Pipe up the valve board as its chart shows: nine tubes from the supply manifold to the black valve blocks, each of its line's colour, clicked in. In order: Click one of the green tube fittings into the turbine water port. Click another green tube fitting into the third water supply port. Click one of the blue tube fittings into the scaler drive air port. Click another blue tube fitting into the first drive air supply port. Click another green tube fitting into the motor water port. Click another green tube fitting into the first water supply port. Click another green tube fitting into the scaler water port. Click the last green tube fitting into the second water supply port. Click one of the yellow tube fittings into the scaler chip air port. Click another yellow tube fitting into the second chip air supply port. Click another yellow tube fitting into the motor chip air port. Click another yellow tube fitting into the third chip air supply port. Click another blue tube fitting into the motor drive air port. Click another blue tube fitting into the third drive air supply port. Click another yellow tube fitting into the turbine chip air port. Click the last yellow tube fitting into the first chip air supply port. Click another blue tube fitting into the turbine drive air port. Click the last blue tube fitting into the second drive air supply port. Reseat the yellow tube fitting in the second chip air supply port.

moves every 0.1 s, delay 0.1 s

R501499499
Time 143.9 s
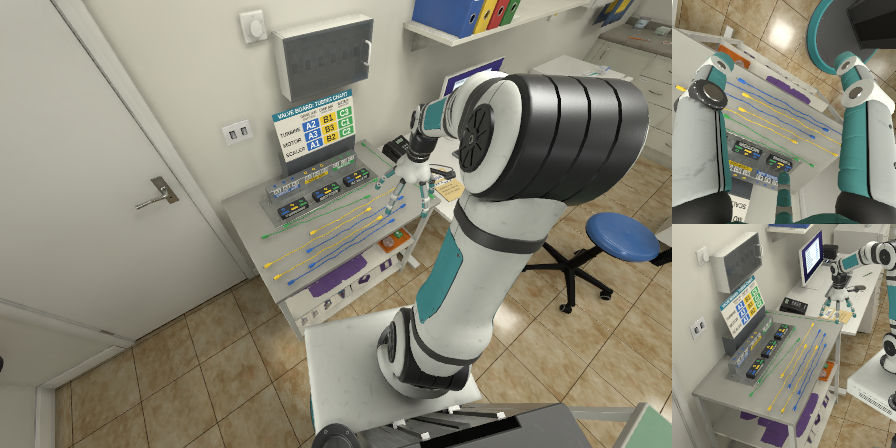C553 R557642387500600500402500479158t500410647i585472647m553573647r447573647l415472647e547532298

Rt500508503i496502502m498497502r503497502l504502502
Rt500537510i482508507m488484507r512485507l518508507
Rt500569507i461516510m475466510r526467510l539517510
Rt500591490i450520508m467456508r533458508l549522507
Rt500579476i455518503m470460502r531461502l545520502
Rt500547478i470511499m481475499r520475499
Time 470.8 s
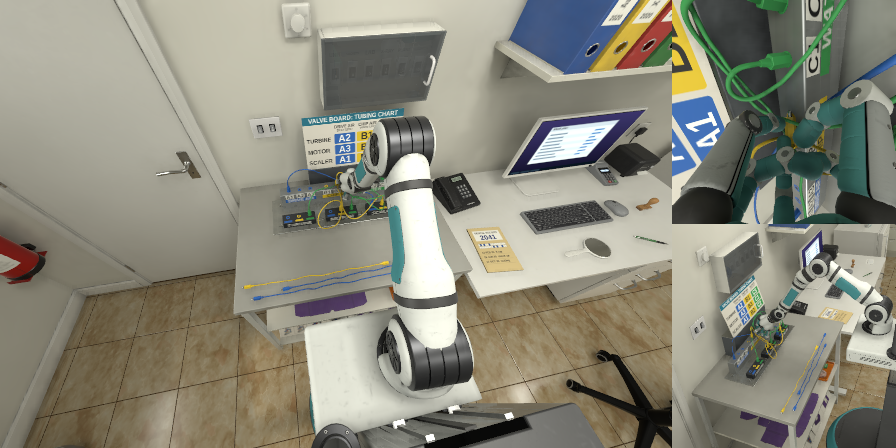C553 R514691453486568572422537450017t500492645i526492608m516521608r491512646l520507593e533568346

Rt500501500r509489492
Rt500501499r508489492
Rr507490493
Rt500503498r506492494
hold
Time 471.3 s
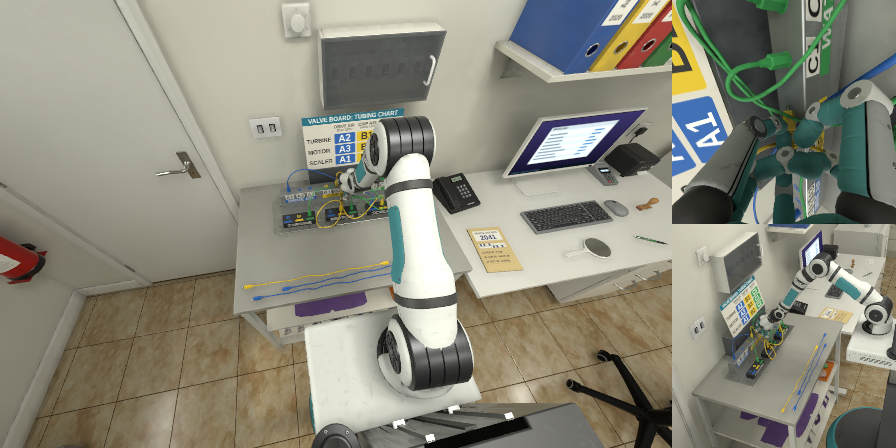C554 R514691453486568572422537450010t500493646i526492608m516521608r497504642l520507593e533568346

hold
Rt500488501r493509503
hold
Rt500491500r493510504
Rt500499498r494508503
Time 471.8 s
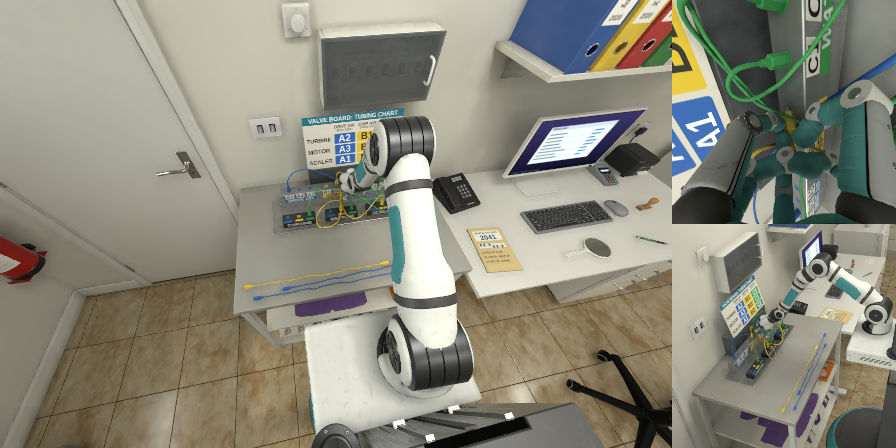C554 R514691453486568572422537450019t500485646i526492608m516521608r494508643l520507593e533568346

hold
Rt500501499r498503501
Rt500500501
hold
Rt500499501
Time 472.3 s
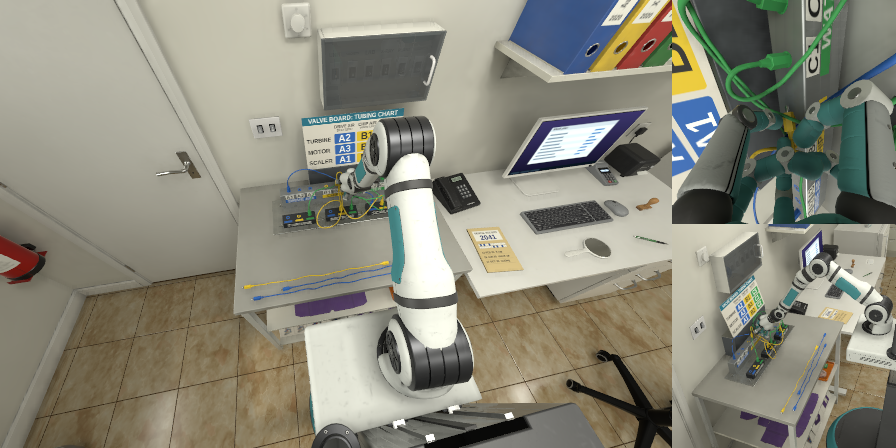C554 R514691453486568572422537450026t500484645i526492608m516521608r489516646l520507593e533568346

hold
hold
hold
hold
hold
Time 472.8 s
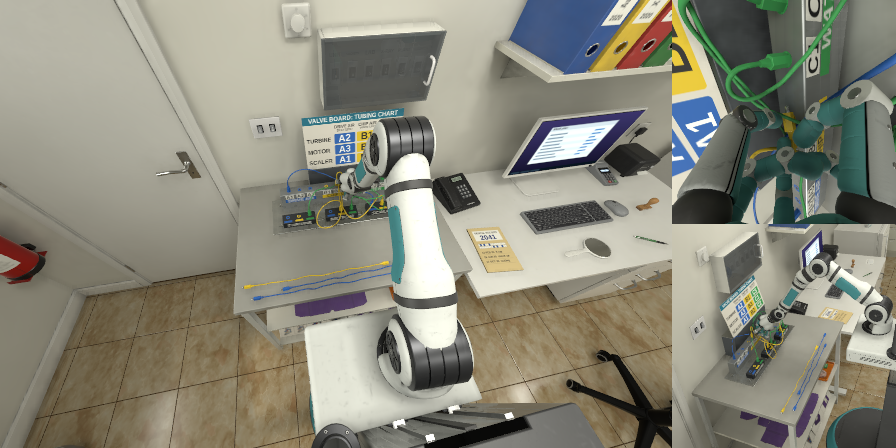C554 R514691453486568572422537450026t500483646i526492608m516521608r489516646l520507593e533568346

R501493496500498498500
R502488494500496497500
R502489495499493494500
R501494498497489490500
R501495499497488488500
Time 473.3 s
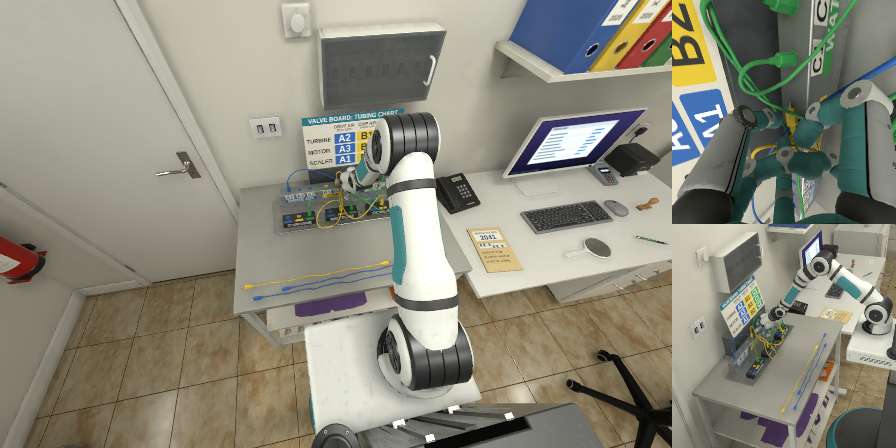C553 R515688451486570570428541445026t500483646i526492608m516521608r489516646l520507593e533565344

R501496499497488488500
R501496498497488487500
R501496499497488487500
R500496499498488487500
R500496499498488487500
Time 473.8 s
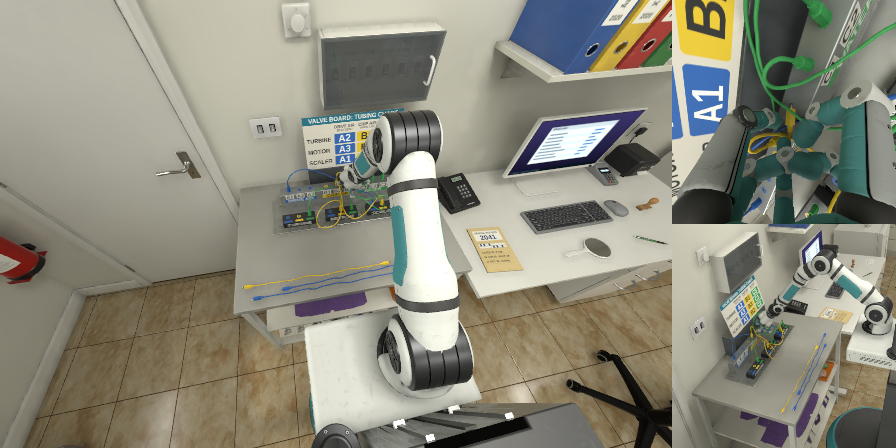C554 R515686451489577563457553427026t500483646i526492608m516521608r488516646l520507593e533563342

R500497498498489487500
R500497498498489487500
R500496499499489487500
R499496498499489486500
R499497498499489486500
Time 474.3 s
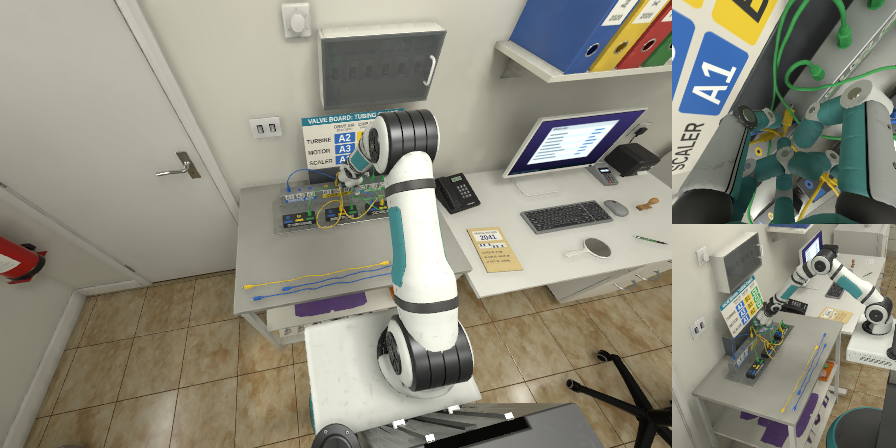C554 R515685450495581559489558419026t500483646i526492608m516521608r488516646l520507593e531563342

R499498499498489487500
R500498498498490487500
R499498498499490486500
R498497498499489486500
R498498498499489486500
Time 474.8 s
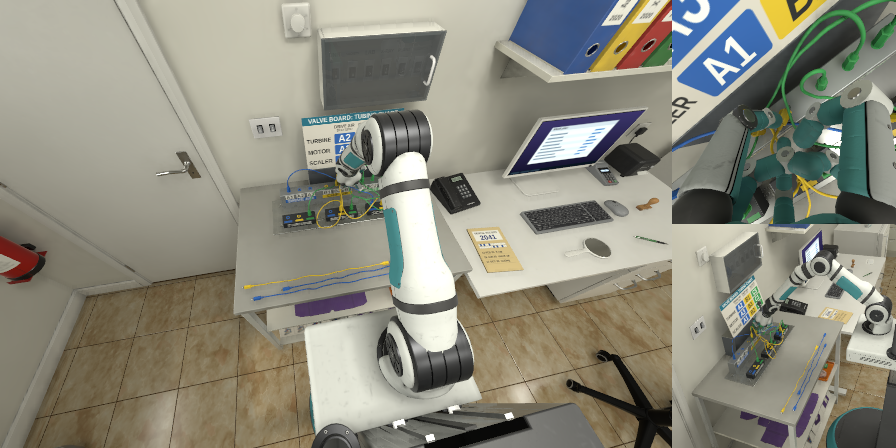C554 R514684450504582557518555419026t500483646i526492608m516521608r488516646l520507593e528563341

R499498498499490486500
R498499498499490487500
R498503500499493491500
R499507502499497496500
R500506501
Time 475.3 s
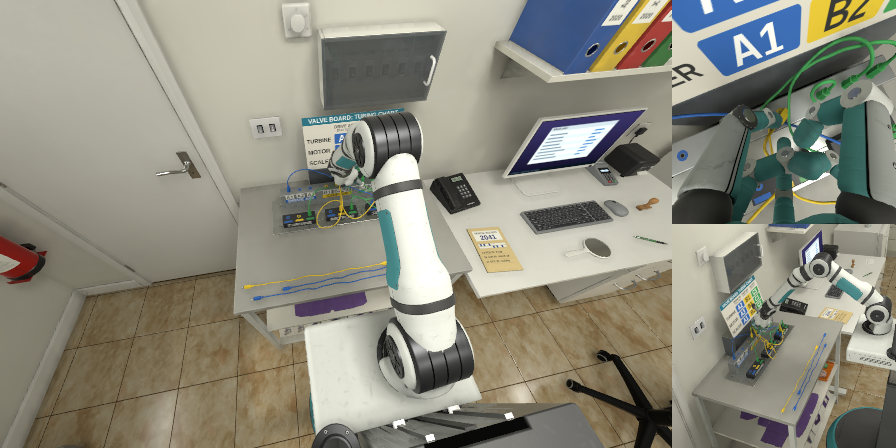C553 R513685450514581557546546424026t500483646i526492608m516521608r488516646l520507593e525565342

hold
hold
R503502501500495505500
R505506503499490509500
R506506503499490509500
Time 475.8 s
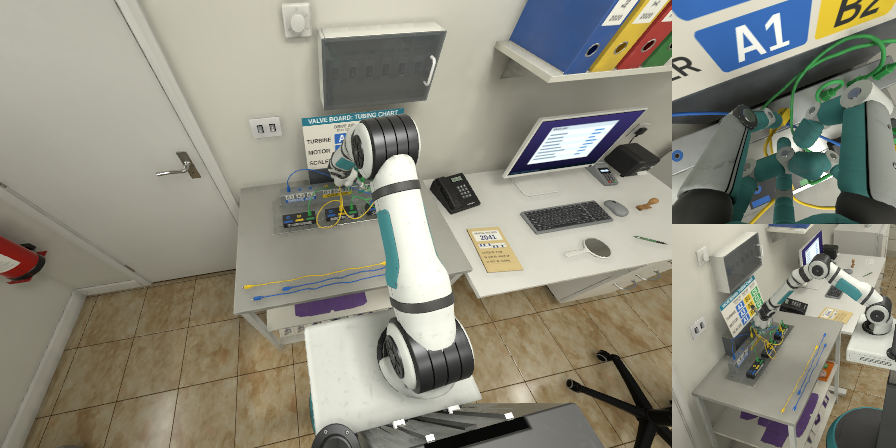C553 R513687450510582557547546425026t500483646i526492608m516521608r488516646l520507593e526566343

R505503503501492507500
R503501501
hold
hold
R501500499
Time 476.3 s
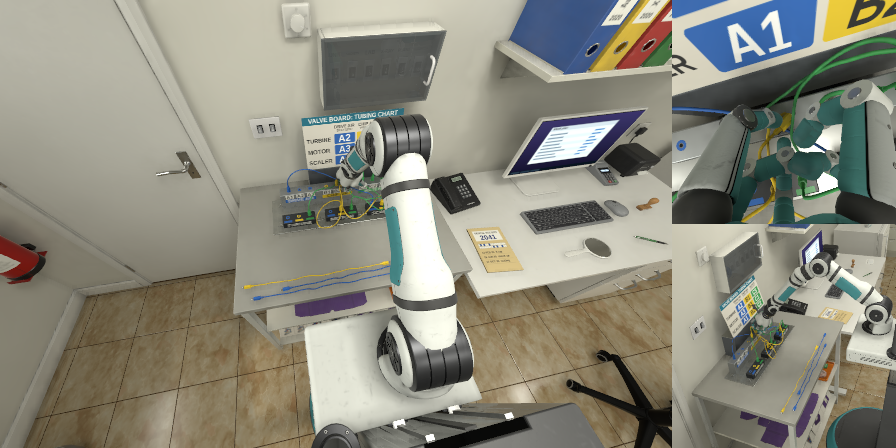C554 R514689452495582557551551430026t500483646i526492608m516521608r488516646l520507593e530566344

hold
hold
Rt500513498r505493500
Rr508489495
Rr508488494
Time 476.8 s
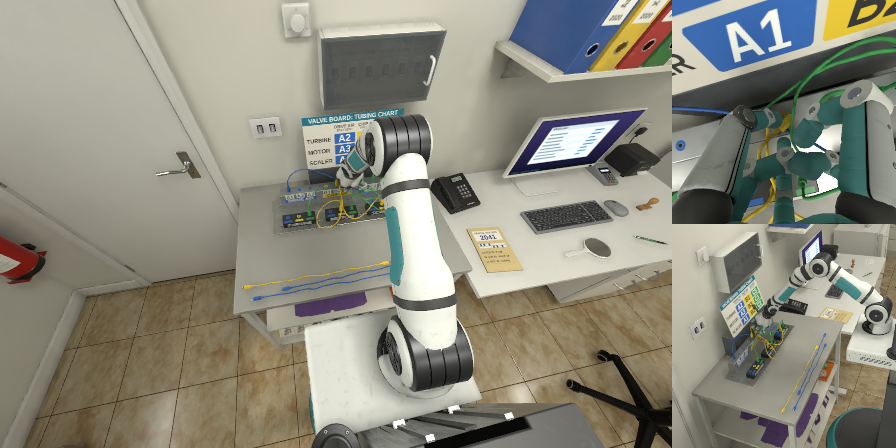C554 R514689452495582557551551430024t500485646i526492608m516521608r489515647l520507593e530566344

Rt500504500r509487492
Rr508489493
hold
Rt500502499
Rt500503498
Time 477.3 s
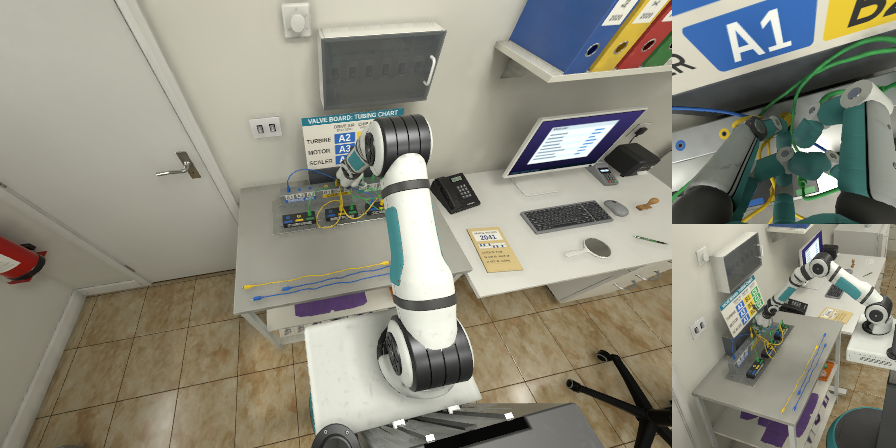C554 R514689452496582557551551430010t500493646i526492608m516521608r497504643l520507593e530566344

hold
hold
Rt500487502r494509503
Rt500488502
Rt500491501r493509503
Rt500499498r494508503
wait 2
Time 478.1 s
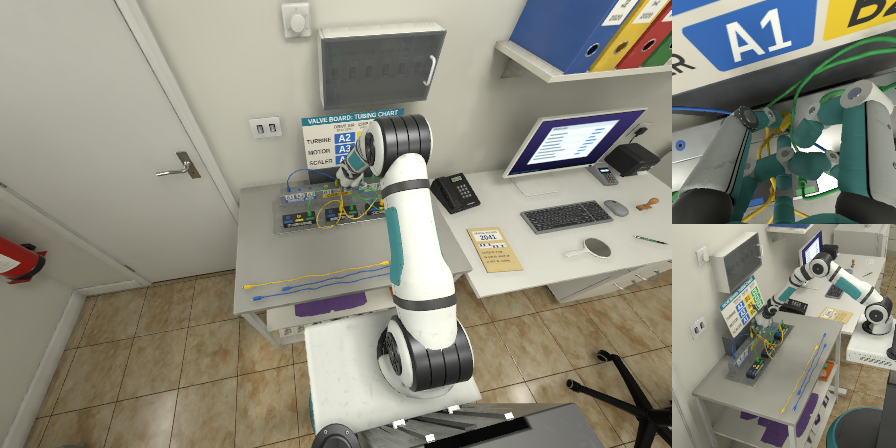C554 R514689452496582557551551430025t500483646i526492608m516521608r490514646l520507593e530566344

hold
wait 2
R502501501502500502500
R503502502504500504500
R503504502504500504500
R502504502503500504500
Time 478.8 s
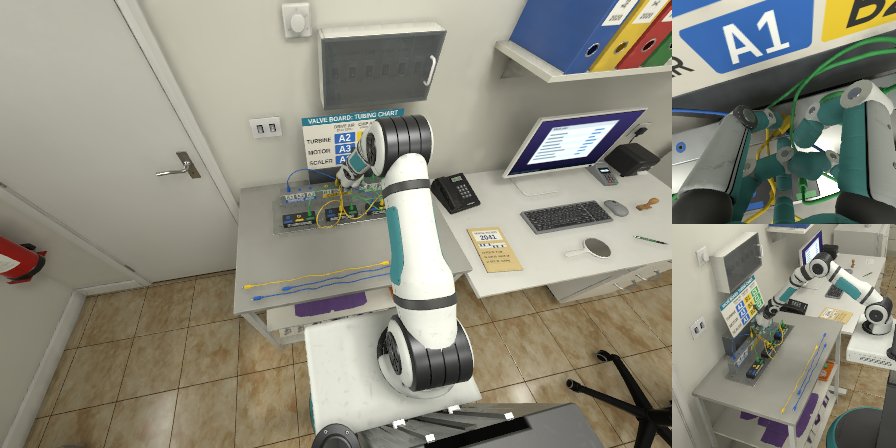C554 R514690453493580559549554432026t500484645i526492608m516521608r488516647l520507593e531567345

R502504502503500504500
R501503501503499504500
R500503500502499504500
R500503500501499504500
R500502499
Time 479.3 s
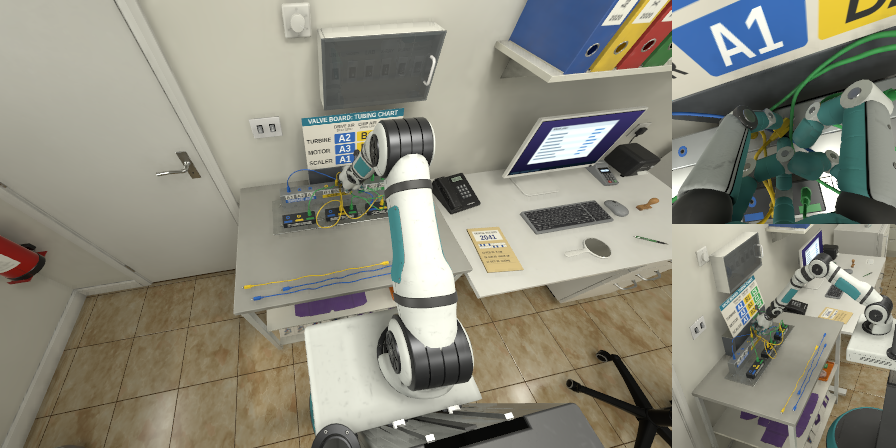C554 R514692454486577563545561435026t500484645i526492608m516521608r488516647l520507593e533569347

hold
hold
Rt500509500r505493500
Rt500512499r508489495
Rr508488494
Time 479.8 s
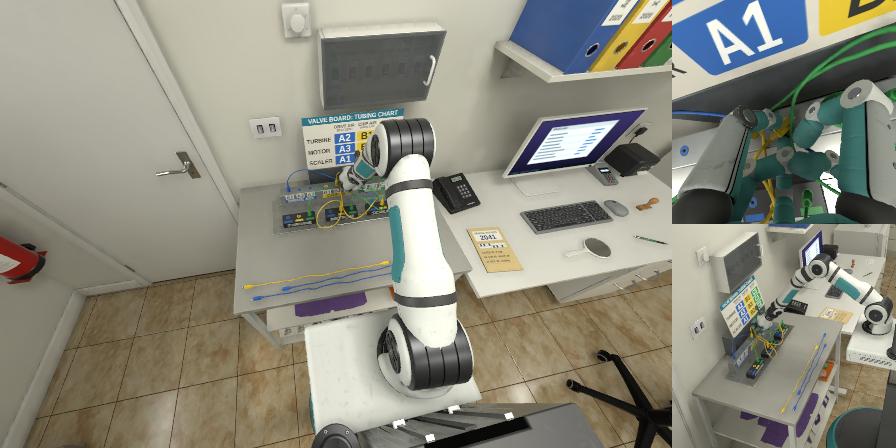C554 R514693454485576563545562435023t500485645i526492608m516521608r490514646l520507593e533569347

Rt500505499r509487491
Rt500506497r509488491
Rt500504498r508489492
Rt500503498r506491494
Rr505492494
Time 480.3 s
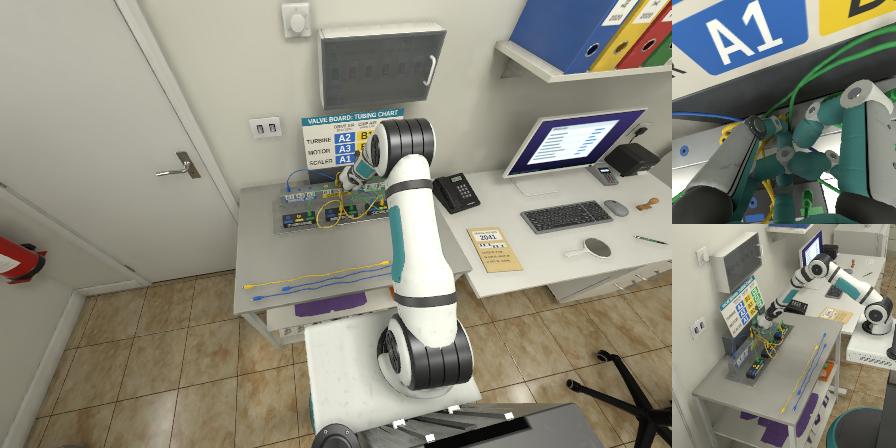C554 R514693454485576563545562435009t500493645i526492608m516521608r498504642l520507593e533570347

Rt500503498r504493494
hold
hold
Rt500493501r494507505
Rt500489501r493509504
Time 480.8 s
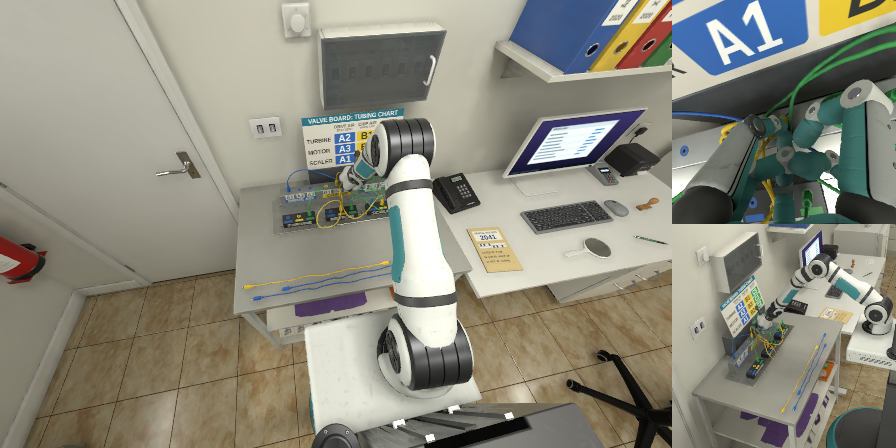C554 R514693454485576563545562435010t500493646i526492608m516521608r498504642l520507593e533570347

Rt500491500r493509504
Rt500497499r494509502
Rr495507502
hold
Rt500499500
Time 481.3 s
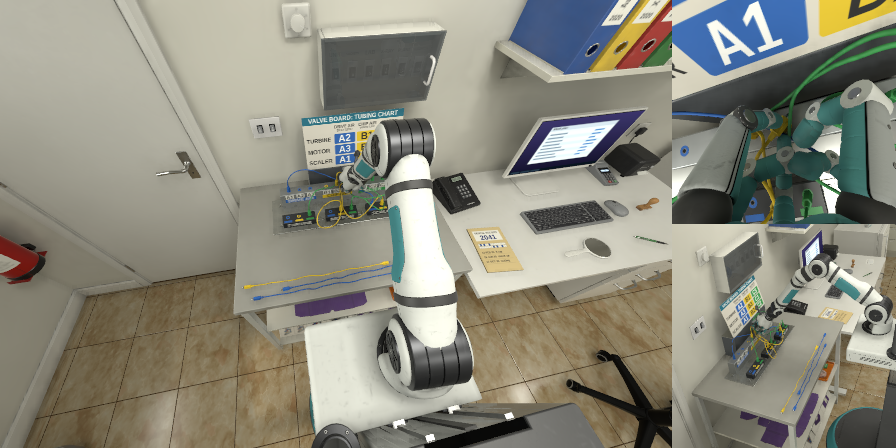C554 R514693454485576563545562436023t500484645i526492608m516521608r490513645l520507593e533569347

Rr498503501
hold
hold
hold
R501499499502496500500
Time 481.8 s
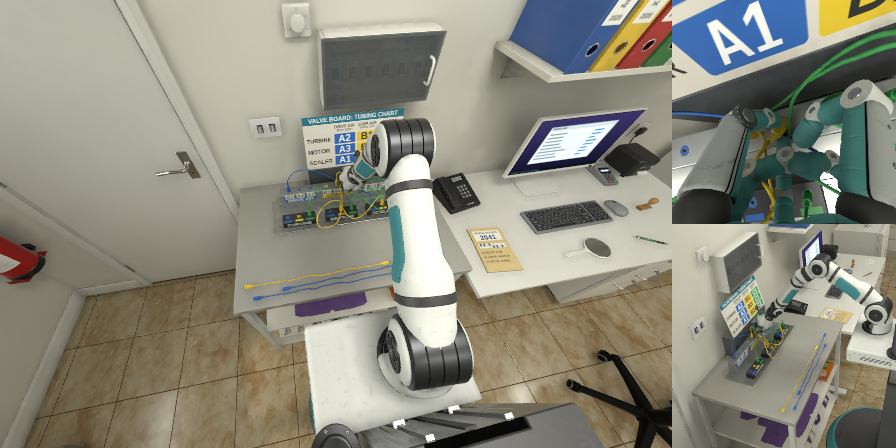C554 R514693454485576563545562435025t500483645i526492608m516521608r490514645l520507593e533569347

R501498499503492500500
R502498499502492500500
R501498498502492499500
R500498499501492499500
R501498499500492499500
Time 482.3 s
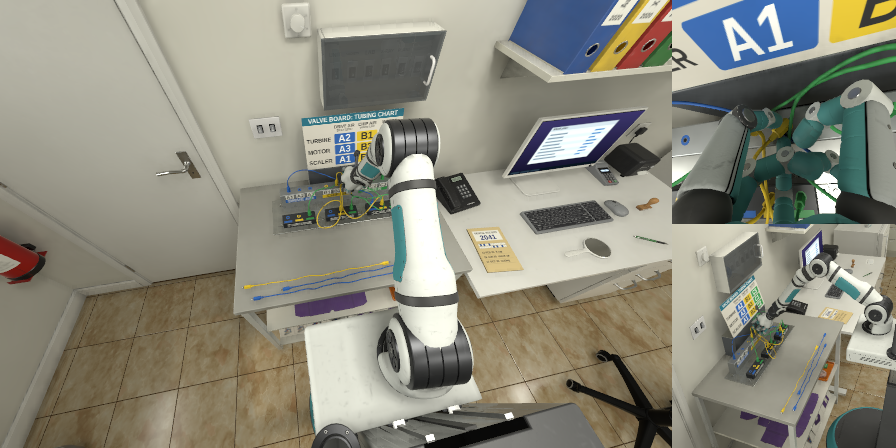C554 R514692454477574563554564445026t500483645i526492608m516521608r489515646l520507593e536569347

R501499500499492499500
R501499500499492498500
R500499500499492498500
R500499500498492497500
R499499501497493496500
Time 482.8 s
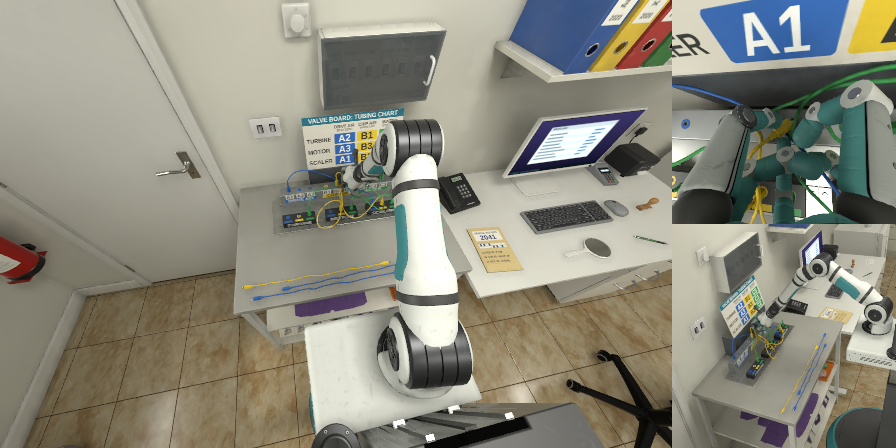C554 R514692454471576557564560452026t500483645i526492608m516521608r488516646l520507593e538571348

R499500501496494495500
R499501501496494495500
R499501501496494494500
R499501502496495493500
R499501502496496493500
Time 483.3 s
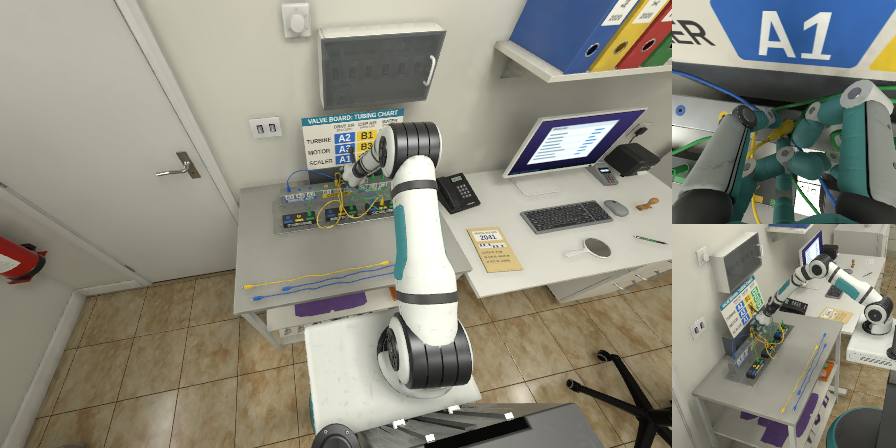C553 R513693455472582549574551456026t500483645i526492608m516521608r488515646l520507593e537572349

R500501501498498495500
hold
R500500499500500500500
hold
R501500499
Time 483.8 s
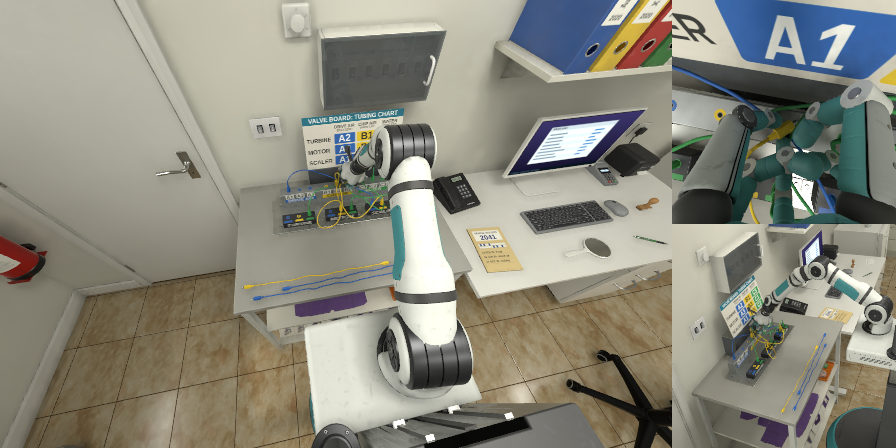C553 R513693456476586545578544457026t500483645i526492608m516521608r488515645l520507593e536574350

hold
hold
hold
hold
hold
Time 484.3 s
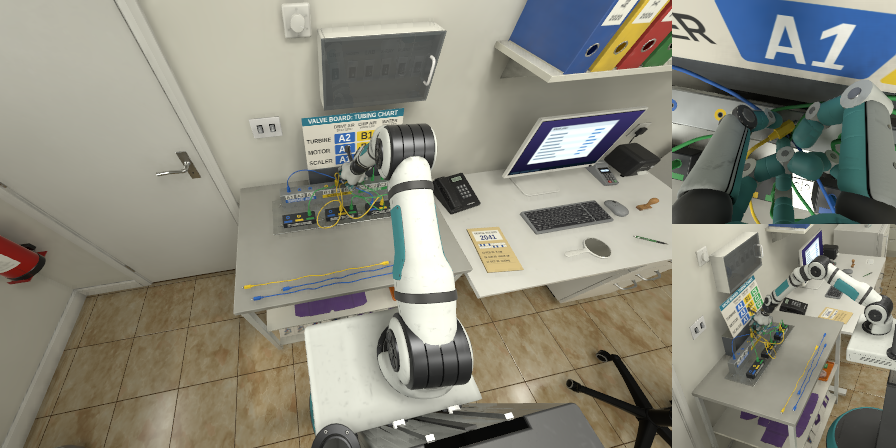C554 R513693456476586545578544457026t500483645i526492608m516521608r488515645l520507593e536574349

R500500499
R500501499
hold
R500500499
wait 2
Rt500509500r505493500
Rt500513499r507491497
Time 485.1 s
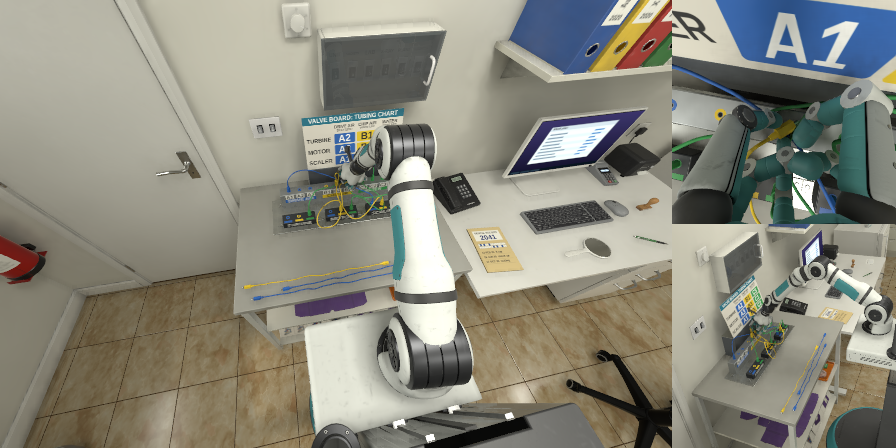C554 R513693456476586545578544457025t500483645i526492608m516521608r489515645l520507593e536574349

Rr508490496
Rt500513495r510487492
Rt500520488r509486491
Rt500525483
Rt500524483
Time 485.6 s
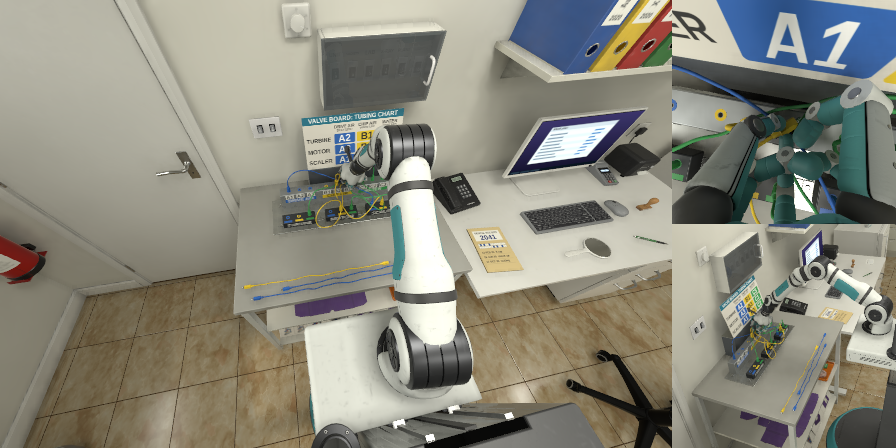C554 R512693456476586545578544457015t500492647i526492608m516521608r495511645l520507593e536574349

Rt500521484
Rt500518486
hold
hold
R500496498
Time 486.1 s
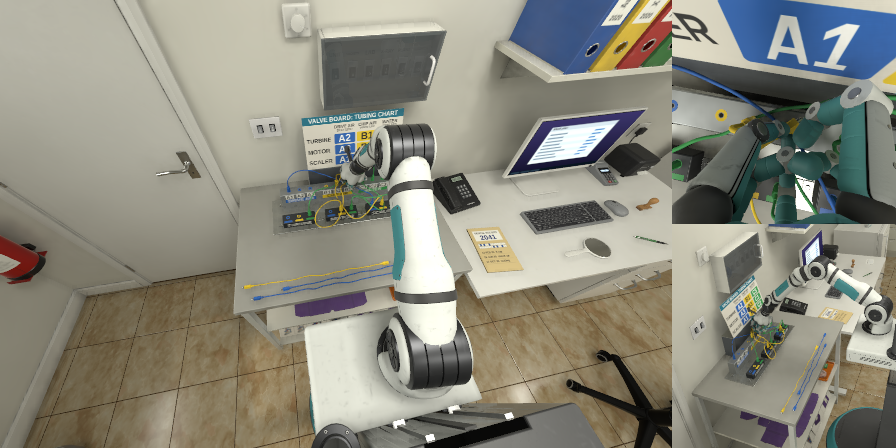C553 R512693456476586545578545457014t500498644i526492608m516521608r496515646l520507593e536574349

R499492496
R498489496
R498488496
R498488496
R498489496
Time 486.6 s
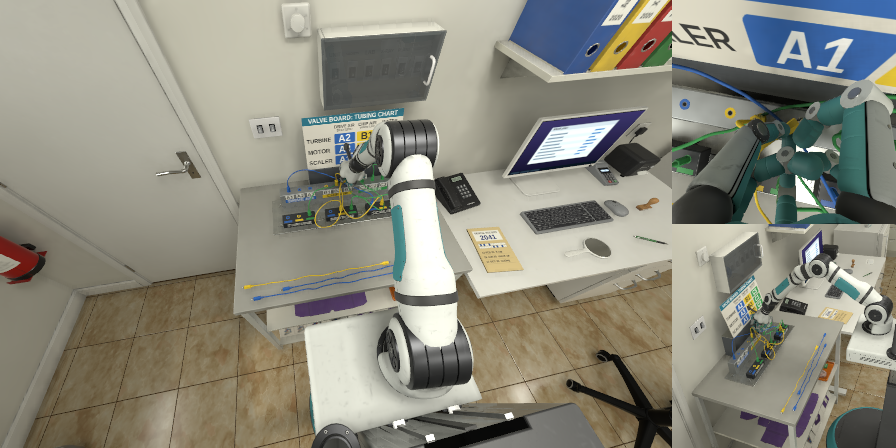C554 R511688454476586545578544457014t500498644i526492608m516521608r496516646l520507593e535570347

R499493497
hold
hold
hold
R502494495500501501500
R502489492500504503500
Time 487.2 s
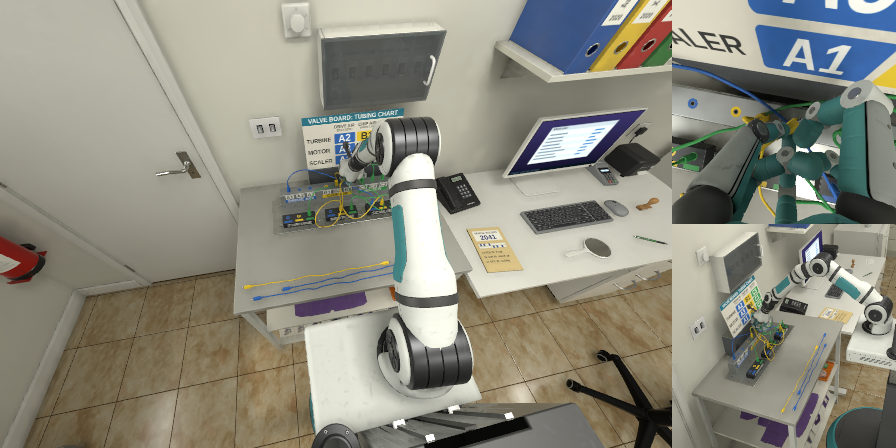C554 R511687453476586545578544457014t500498644i526492608m516521608r496516646l520507593e535569346

R502490494500508507500
R503496496499511510500
R503498497499513511500
R502498497499513512500
R502498497499513512500
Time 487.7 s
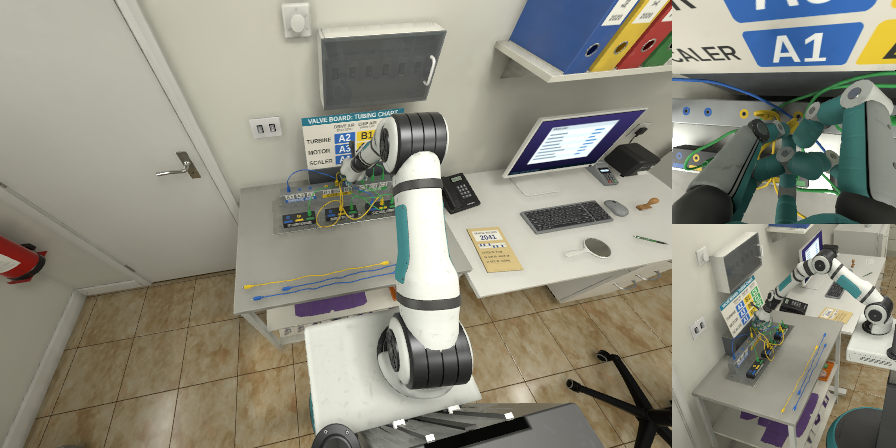C554 R511683451472582549561555443014t500498644i526492608m516521608r496516646l520507593e537564344

R502498497498513511500
R502498498498513511500
R502499498499514511500
R502499498499514511500
R501498498498513511500
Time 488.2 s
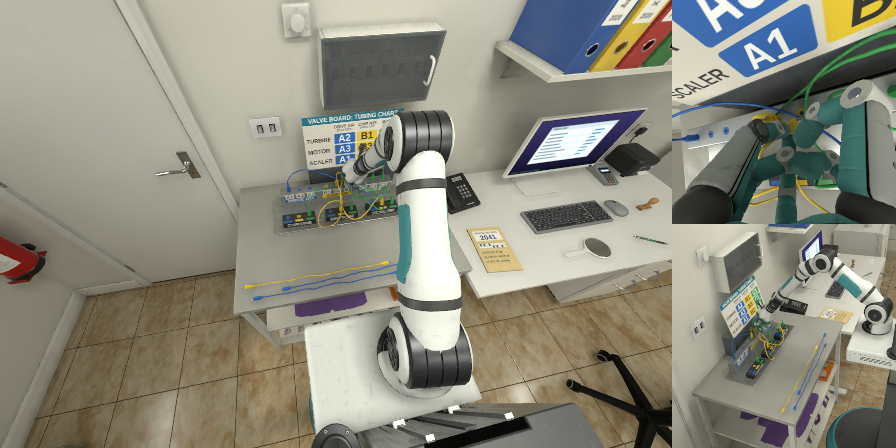C554 R512683450468578554531563429014t500498644i526492608m516521608r496516646l520507593e538563343

R501498498498513511500
R502499499499514510500
R502500499499514510500
R501499499498513511500
R501499499498513511500
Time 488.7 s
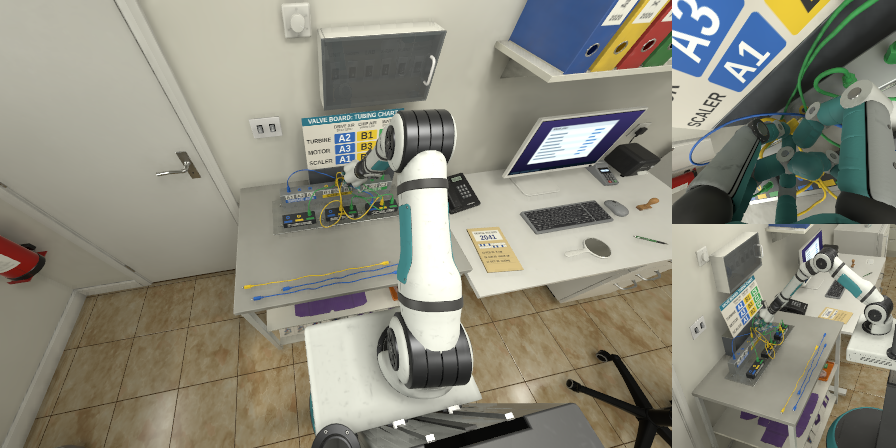C554 R512683450467573560502564423014t500498644i526492608m516521608r496516646l520507593e539563343

R501500499498514511500
R501500499498514511500
R500500500499513511500
R500500500499513511500
R501500499498513511500
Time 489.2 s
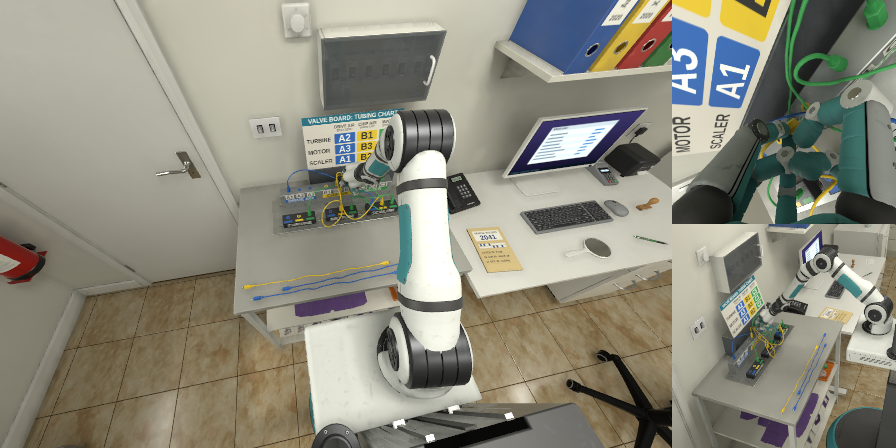C554 R513683451468568566465556425014t500498644i526492608m516521608r496516646l520507593e538563343

R501500499498514511500
R500500500499514511500
R499501500499513511500
R500501499499513511500
R500501499499513511500
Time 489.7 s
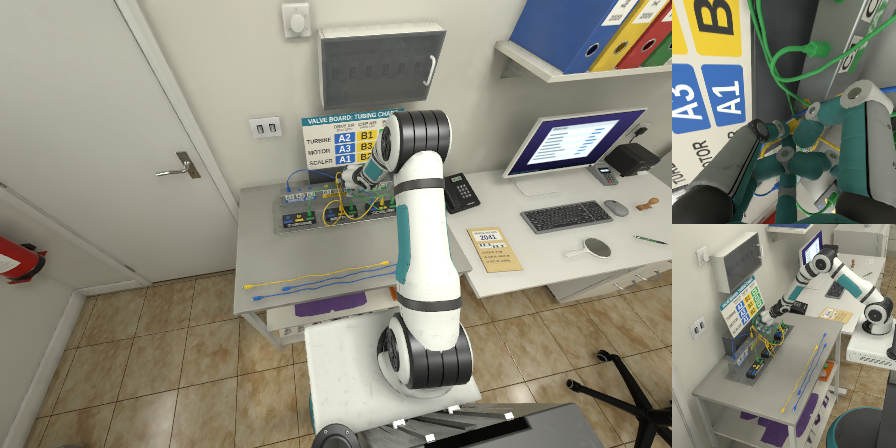C554 R512684451472564571436543436014t500498644i526492608m516521608r496516646l520507593e536564343

R500501499499513511500
R500501500499514511500
R500501500499514511500
R499501499500513511500
R499501499500513511500
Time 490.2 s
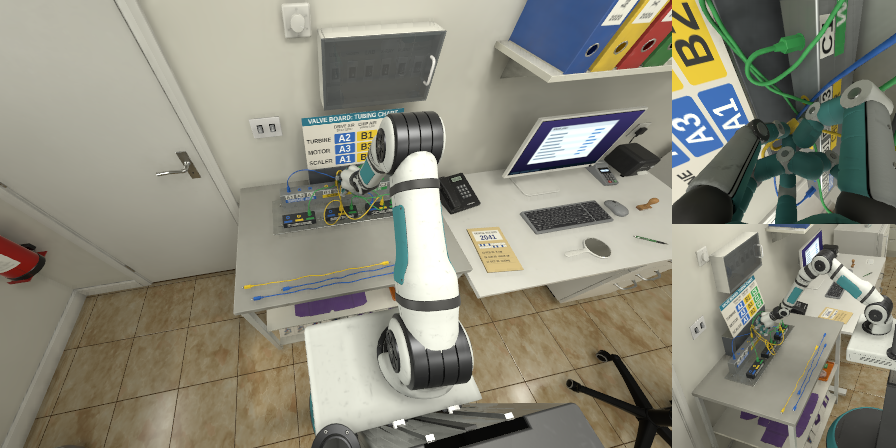C554 R512685452478561576415526455014t500498644i526492608m516521608r496516646l520507593e534565344

R500501500500513511500
R500502501500513510500
R499505503500509507500
R499508504500504503500
R501507502
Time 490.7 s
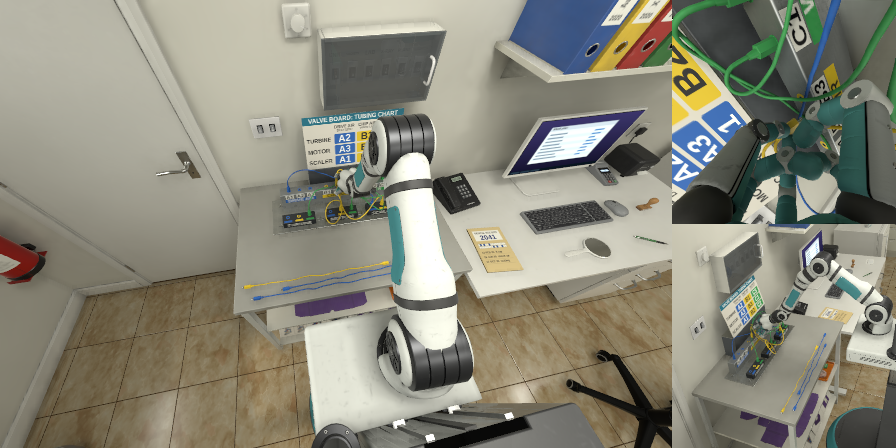C553 R512687453484558580404510474014t500498644i526492608m516521608r496516646l520507593e532568345

hold
R501499499501500501500
hold
hold
R503499500506500501500
